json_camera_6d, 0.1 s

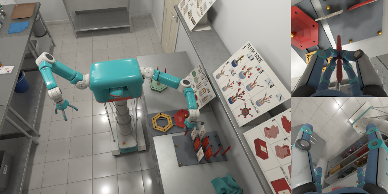R -576 103 1368, 0 59 81, 98 -15 11, 126, tips 0 -73 123, 72 0 123, 0 72 123, -72 0 123. L 338 247 1489, -1 59 81, 57 66 -48, 8, tips 0 10 122, 11 0 122, 0 -11 122, -10 0 122. Base. Camera 2451, 0 -59 -81
{"right": {"position": [-0.576, 0.103, 1.368], "rotation": [-0.181, -0.797, 0.576, 0.984, -0.146, 0.107], "gripper": 0.126, "thumb": [0.000, -0.073, 0.123], "index": [0.072, 0.000, 0.123], "middle": [0.000, 0.072, 0.123], "ring": [-0.072, 0.000, 0.123]}, "left": {"position": [0.338, 0.247, 1.489], "rotation": [0.819, -0.459, 0.343, 0.573, 0.663, -0.481], "gripper": 0.008, "thumb": [0.000, 0.010, 0.122], "index": [0.011, 0.000, 0.122], "middle": [0.000, -0.011, 0.122], "ring": [-0.010, 0.000, 0.122]}, "base": [0.000, 0.000, 0.000]}

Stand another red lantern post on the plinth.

{"right": {"position": [-0.576, 0.102, 1.368], "rotation": [-0.181, -0.796, 0.578, 0.984, -0.146, 0.107], "gripper": 0.126, "thumb": [0.000, -0.073, 0.123], "index": [0.072, 0.000, 0.123], "middle": [0.000, 0.072, 0.123], "ring": [-0.072, 0.000, 0.123]}, "left": {"position": [0.338, 0.246, 1.489], "rotation": [0.819, -0.459, 0.344, 0.573, 0.663, -0.482], "gripper": 0.000, "thumb": [0.000, -0.006, 0.112], "index": [-0.011, 0.003, 0.108], "middle": [0.000, 0.010, 0.108], "ring": [0.011, 0.003, 0.109]}, "base": [-0.063, 0.000, -0.004]}
